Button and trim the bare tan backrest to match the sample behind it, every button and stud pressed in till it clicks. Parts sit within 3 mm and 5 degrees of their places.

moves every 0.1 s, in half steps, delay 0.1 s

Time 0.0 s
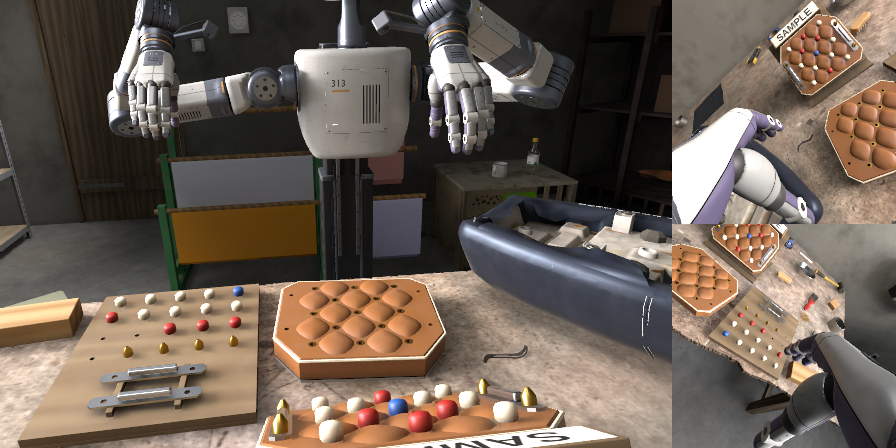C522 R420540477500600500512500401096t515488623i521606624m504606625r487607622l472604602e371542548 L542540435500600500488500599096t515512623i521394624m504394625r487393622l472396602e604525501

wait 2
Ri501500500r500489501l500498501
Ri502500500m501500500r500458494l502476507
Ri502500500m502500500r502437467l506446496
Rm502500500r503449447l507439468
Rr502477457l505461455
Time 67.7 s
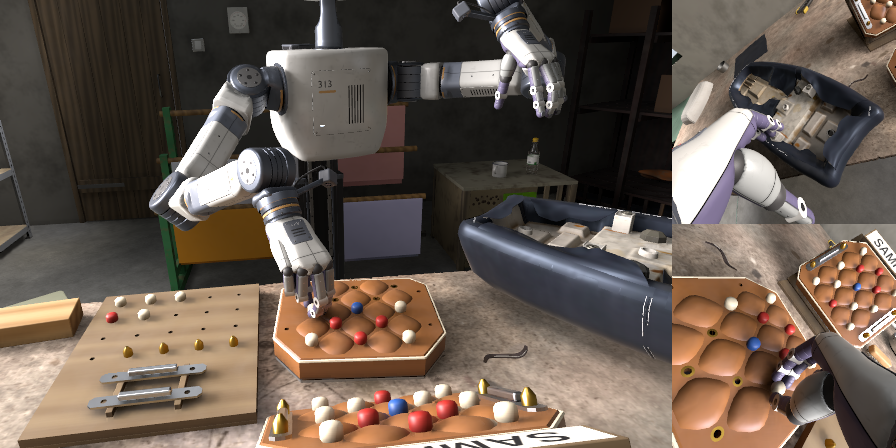C522 R489599411500600500554500416011t515532624i524559626m506559626r490541561l479540555e418579483 L586535479500600500462500592096t515512623i521394624m504394625r487393622l472396602e626527555

hold
hold
Rt500503499i500499499m500498499
R500498500t500501500i501500500m500500501r500499501l500500501
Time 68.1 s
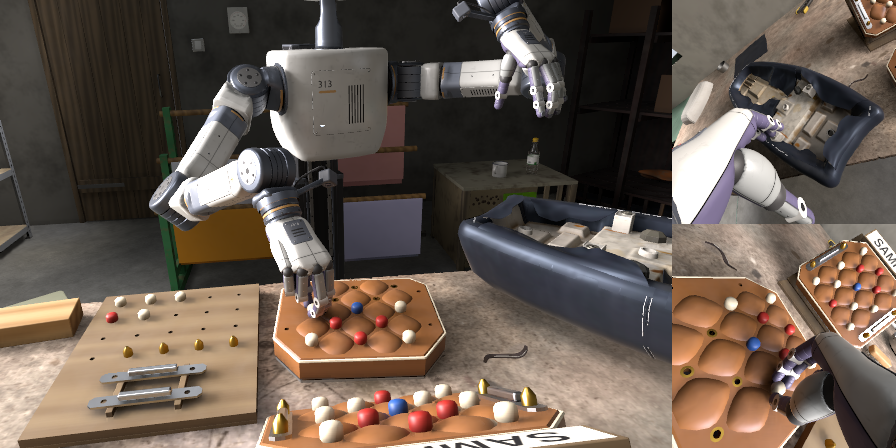C522 R489599411500600500554500416011t515532624i523559626m506558626r490542560l479540554e418579483 L586535479500600500462500592096t515512623i521394624m504394625r487393622l472396602e626527555

R500496500t500498500i500503500m500503500
R500494500t500496500i500505500m500504500
R500488500t500492500i499509500m500510499r500500501l500500501
R498478502t500495500i500507500r500500502l500500502
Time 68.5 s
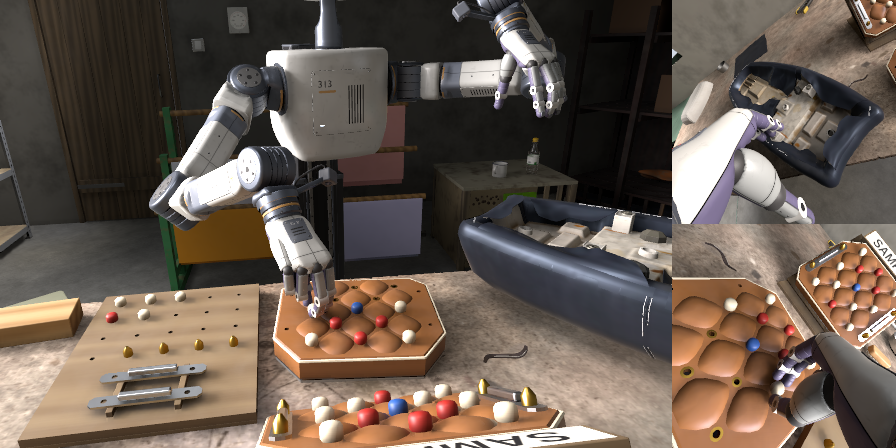C522 R489598411500600500554500416018t515529624i524563625m506562626r490541561l478540555e418579482 L586535479500600500462500592096t515512623i521394624m504394625r487393622l472396602e626527555

R488462505t500498500m500505500r500499503
R471450510r500499503l500500502
R443452519m500499500
R414464529r500500502l501499502
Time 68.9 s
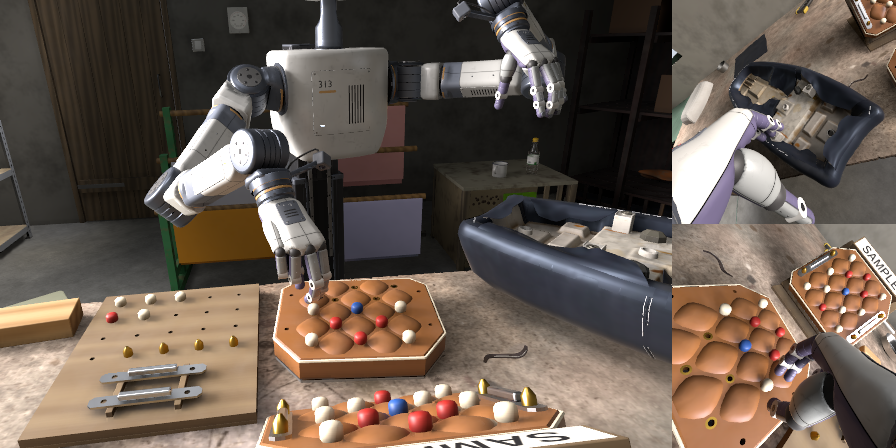C522 R485590412500600500554500416028t515526624i523568625m506569626r491540564l478540558e416577481 L586535479500600500462500592096t515512623i521394624m504394625r487393622l472396602e626527555

R396482536
R394492538
R394498536
R392502536
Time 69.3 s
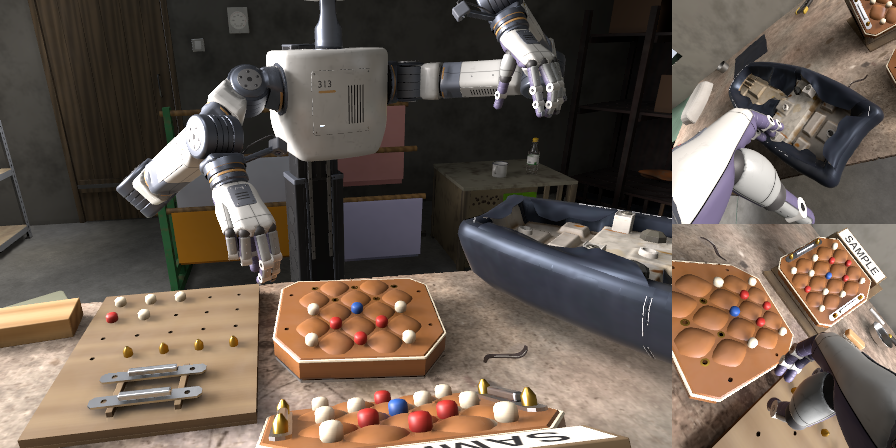C522 R466587419500600500554500416027t515526624i523568625m506568626r491540566l479539559e400574489 L586535479500600500462500592096t515512623i521394624m504394625r487393622l472396602e626527555

R394504538
R394508538e414460579
R398512536e426464580
R402518535e442478579
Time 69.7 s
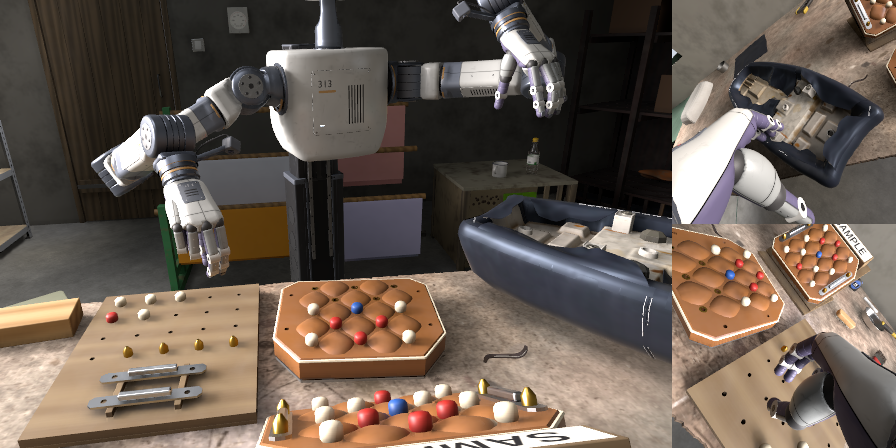C522 R444588426500600500554500416027t515526624i523568625m506568626r491540566l479539559e381567503 L586535479500600500462500592096t515512623i521394624m504394625r487393622l472396602e626527555

R422522528e464496564
R441520521
R467512510
hold
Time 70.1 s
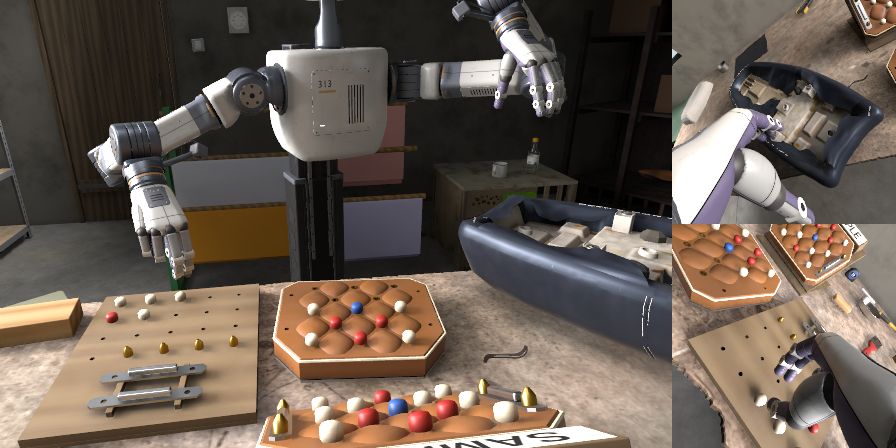C522 R430591432501600500554500416027t515526624i523568625m506568626r491540566l479539559e373565517 L586535479500600500462500592096t515512623i521394624m504394625r487393622l472396602e626527555

R500502500
hold
hold
R500524502
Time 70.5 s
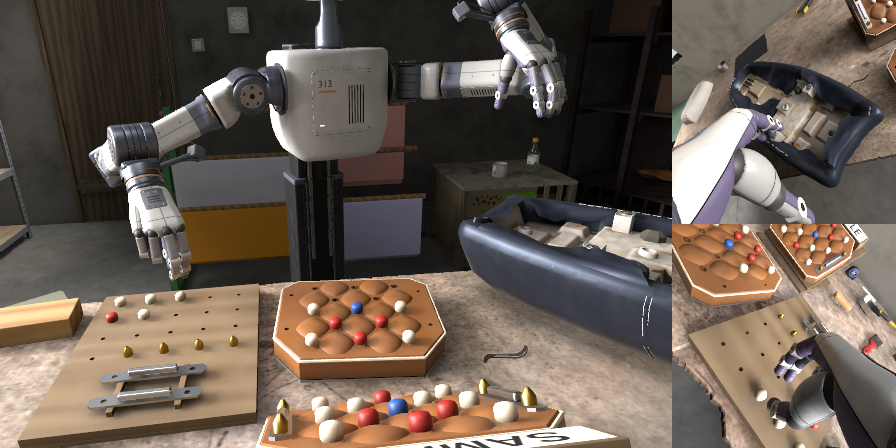C522 R429592432500600500554500416027t515526624i523568625m506568626r491540566l479539559e373566518 L586535479500600500462500592096t515512623i521394624m504394625r487393622l472396602e626527555

R502548502
R502558502
R500548500
R500534500
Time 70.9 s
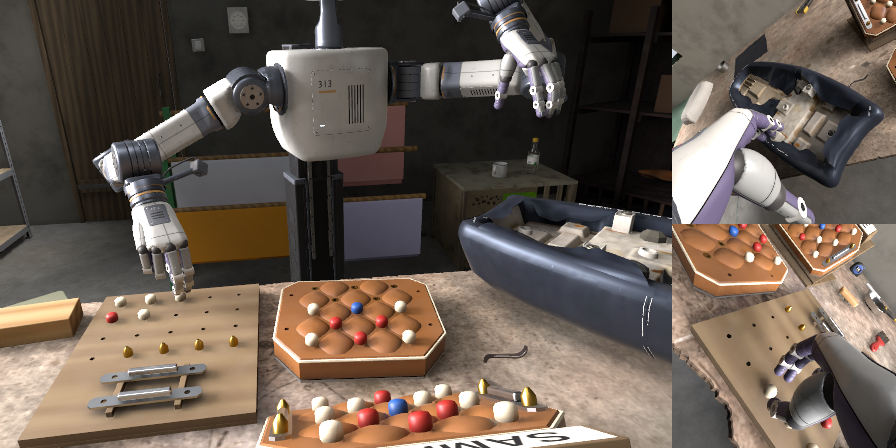C522 R430600432500600500554500416027t515526624i523568625m506568626r491540566l479539559e374569520 L586535479500600500462500592096t515512623i521394624m504394625r487393622l472396602e626527555

R500524502
R500512500
hold
hold
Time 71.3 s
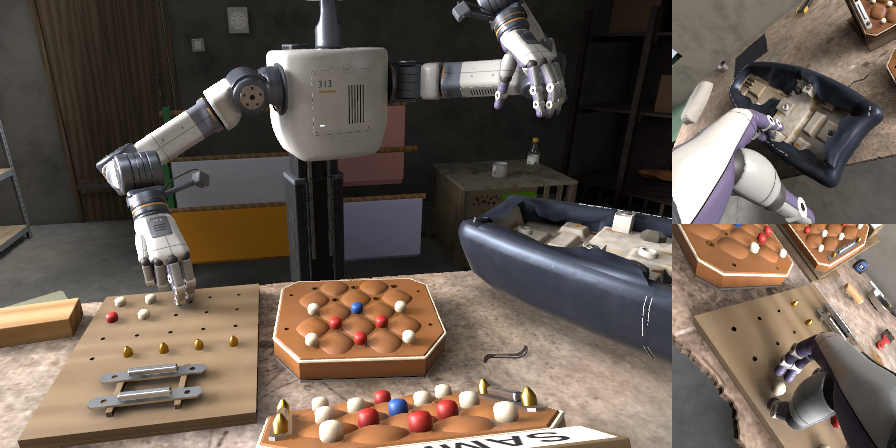C522 R430604432500600500554500416027t515526624i523568625m506568626r491540566l479539559e375571521 L586535479500600500462500592096t515512623i521394624m504394625r487393622l472396602e626527555

hold
Rt500505500i500495500m500494500
hold
Rt500505500i500495500m500494500
Rt500505500i500494500m500494500
Rt500504500i500495500m500494500
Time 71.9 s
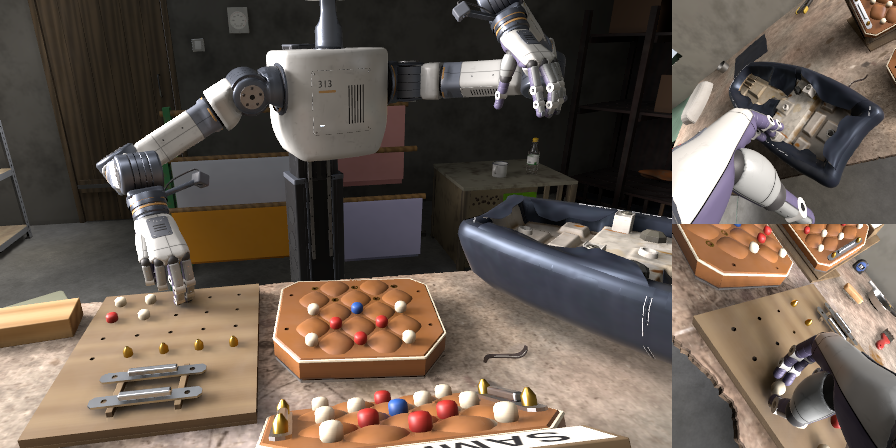C522 R430604432500600500554500416017t515530624i523564626m506562626r491540566l479539559e375571521 L586535479500600500462500592096t515512623i521394624m504394625r487393622l472396602e626527555

Rt500505500i500494500m500494500
Rt500500499i500494500m500500499
Rt500504499i500498499m500497498
Rt501509497i499498498m500495497r499501498l500500499
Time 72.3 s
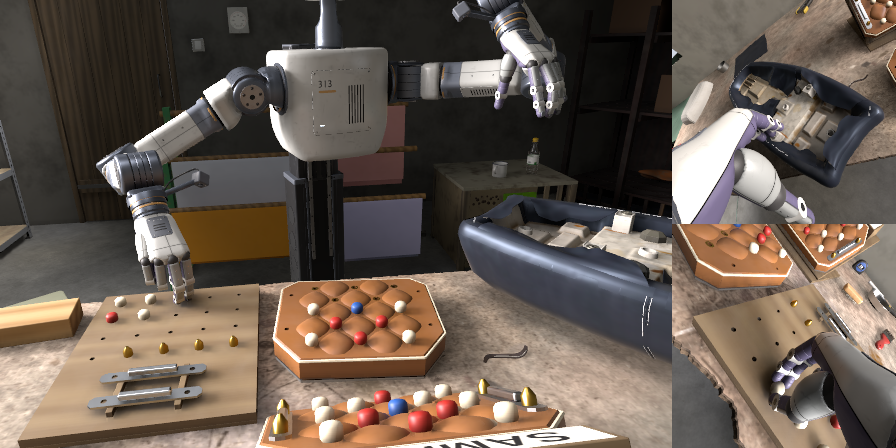C522 R430604432500600500554500416012t515531625i524558626m506559627r491540566l479539559e375571521 L586535479500600500462500592096t515512623i521394624m504394625r487393622l472396602e626527555

Rt501508499i499499499m500496499r500500497l500500497
R500494500
R500486500t500506499r500500497
R502470500i500497499l500501498
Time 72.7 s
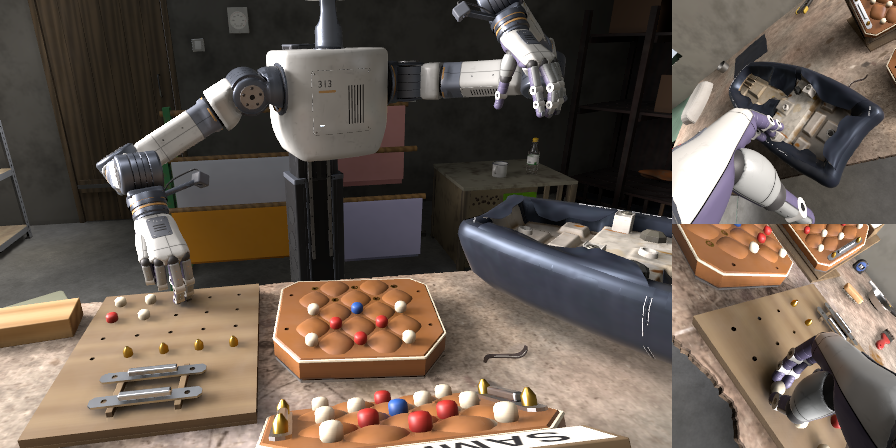C522 R430604432500600500554500416011t515533625i524559626m506559626r490540563l479539557e375571521 L586535479500600500462500592096t515512623i521394624m504394625r487393622l472396602e626527555

R504450500
R522432497
R550424493
R581440488
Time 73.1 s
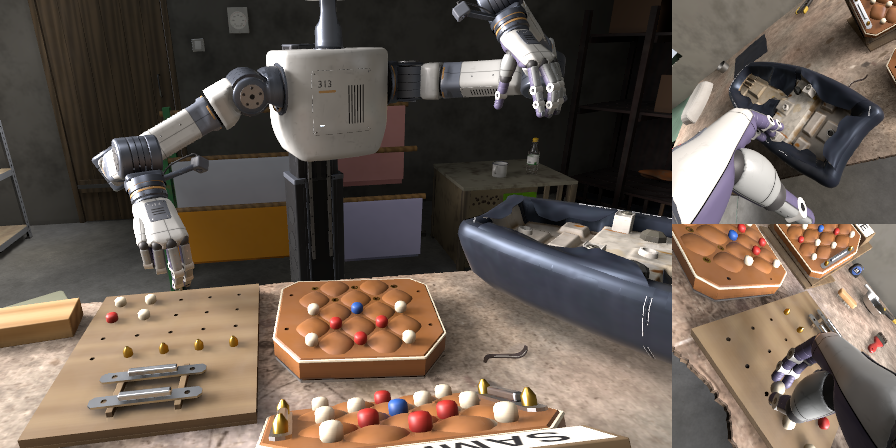C522 R431595432500600500554500416011t515532625i524559626m506559626r490540561l478540555e374567518 L586535479500600500462500592096t515512623i521394624m504394625r487393622l472396602e626527555

R601466485
R613488484e560528423
R621498485r500501499
R623498485
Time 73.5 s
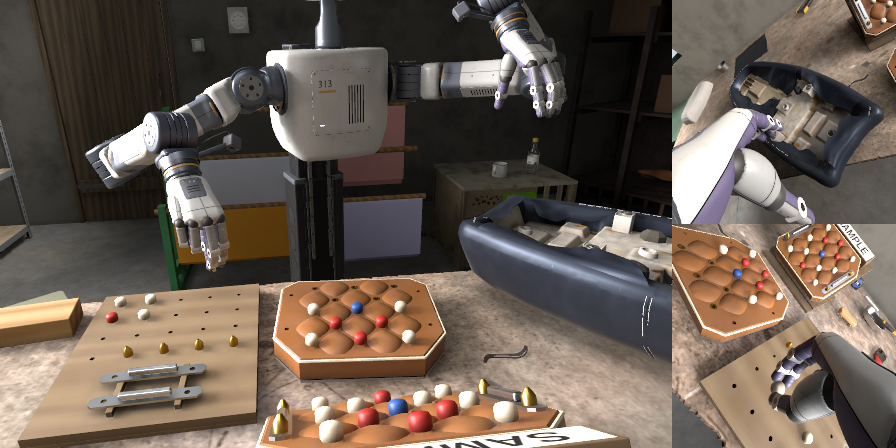C522 R449587430500600500553501416011t515532625i524559626m506559626r490540561l478540555e380564504 L586535479500600500462500592096t515512623i521394624m504394625r487393622l472396602e626527555

R621498485
R621498485
R621500485
R621502485
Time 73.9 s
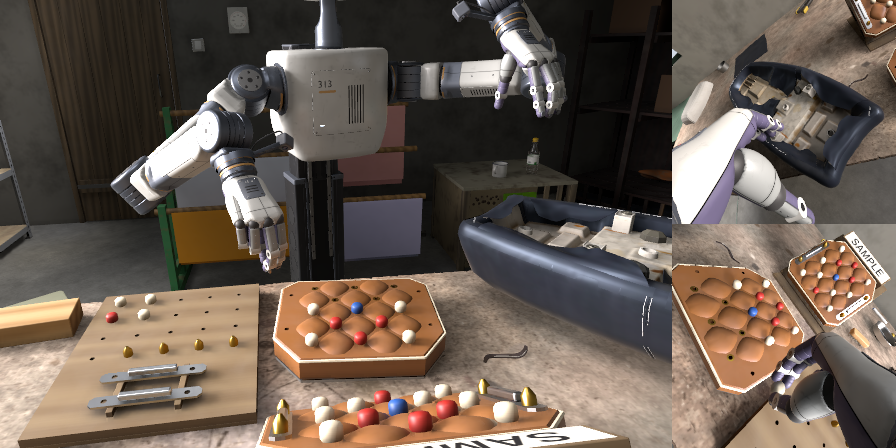C522 R473587426500600500554501416011t515532625i524559626m506559626r490541561l478540555e399573490 L586535479500600500462500592096t515512623i521394624m504394625r487393622l472396602e626527555

R619502484
R617508484
R615514484
R603522488t500507498i499497499
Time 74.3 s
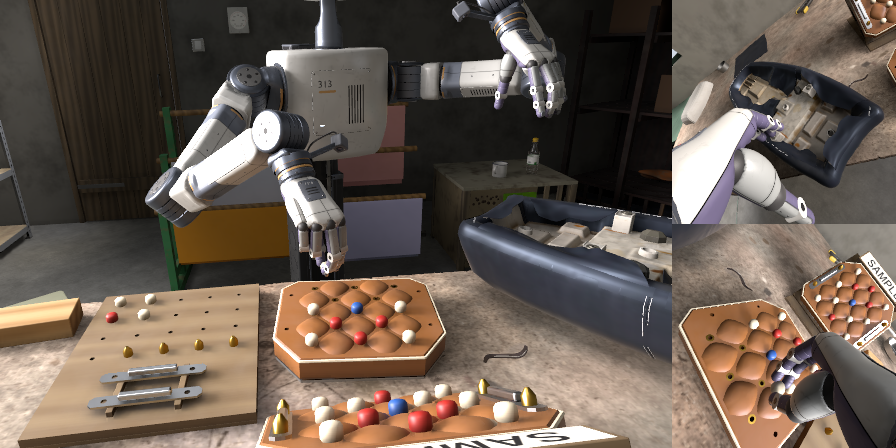C522 R497587423500600500554501416011t515532625i524559626m506559626r490541561l478540555e420577480 L586535479500600500462500592096t515512623i521394624m504394625r487393622l472396602e626527555

R581522490m500495498
R550516495r500501499l500500499
R522508497
hold
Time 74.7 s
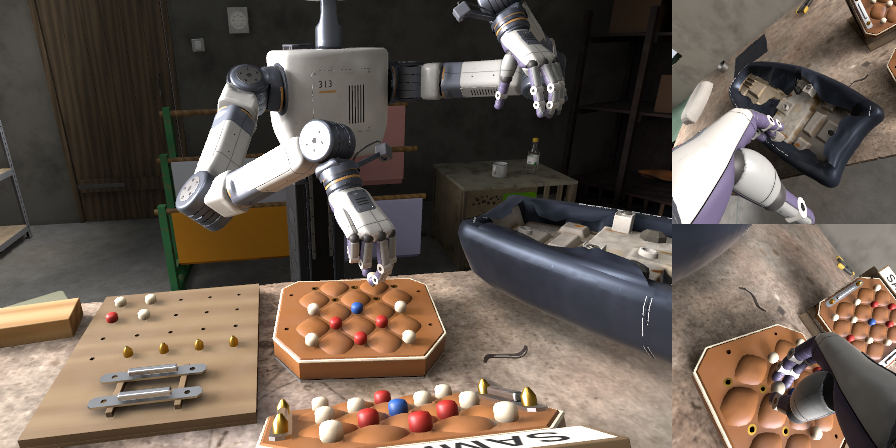C522 R514591421500600501554501416011t515532625i524559626m507559626r490541560l478540555e434578477 L586535479500600500462500592096t515512623i521394624m504394625r487393622l472396602e626527555

hold
hold
R500512500
R498522500
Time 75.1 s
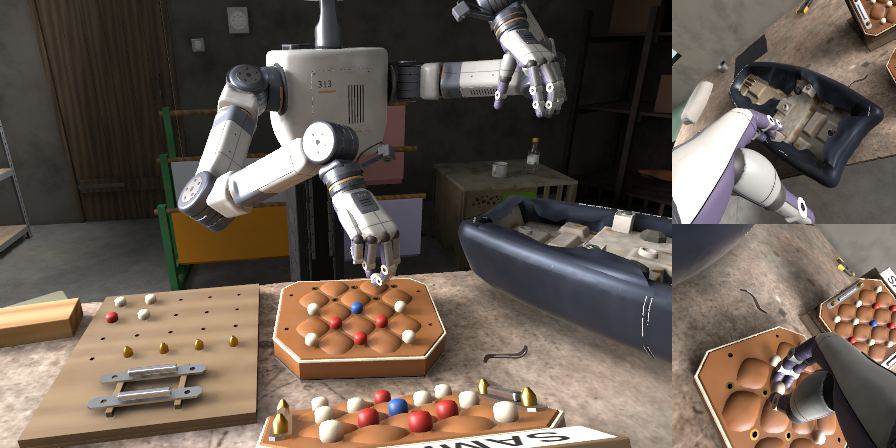C522 R514591421500600500554500416011t515532625i524559626m507559626r490542560l478540554e435578477 L586535479500600500462500592096t515512623i521394624m504394625r487393622l472396602e626527555

R498526500
R498522500
R500518500
R500516500
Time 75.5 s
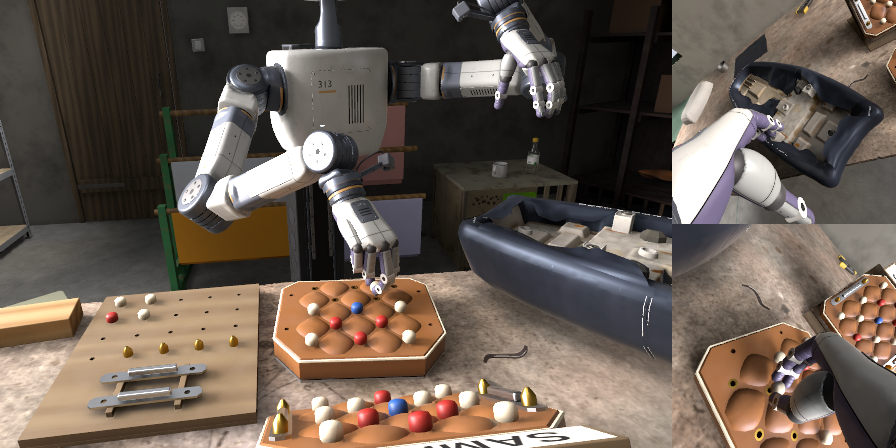C522 R514596421500600500554500416011t515532625i524559626m507559626r490542560l478540554e434580478 L586535479500600500462500592096t515512623i521394624m504394625r487393622l472396602e626527555

R500512500
R500512500
R500508500
hold
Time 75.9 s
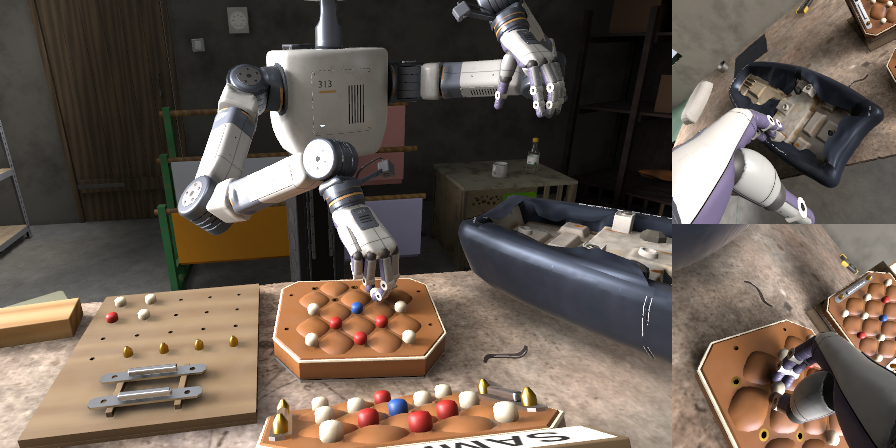C522 R514598421500600500554500416011t515532625i524559626m507559626r490542560l478540554e433581479 L586535479500600500462500592096t515512623i521394624m504394625r487393622l472396602e626527555

hold
Rt501506498i500498499m499497499r500500499
R500498500t500502500i500499500m500499500r500500499
Rt500499500i500501500m500501500r500500501
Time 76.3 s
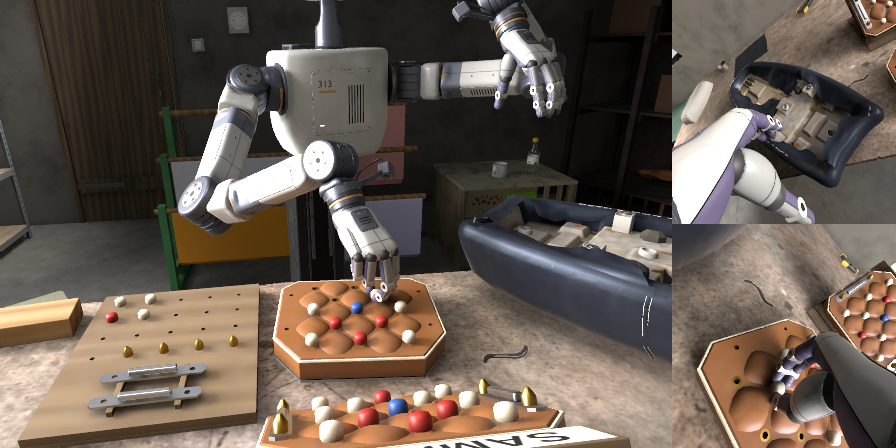C522 R514599421500600500554500416011t515533625i524559626m507559626r490542559l478540554e433581479 L586535479500600500462500592096t515512623i521394624m504394625r487393622l472396602e626527555

R500494500t500497500i500503500m501503500r500500501
R500488500t500495500i500505500m500505500
R498478500t500492500i500509500m500510499r500500502l500500502
R484460499t500495500i500507500m499507499r500498503l500500503
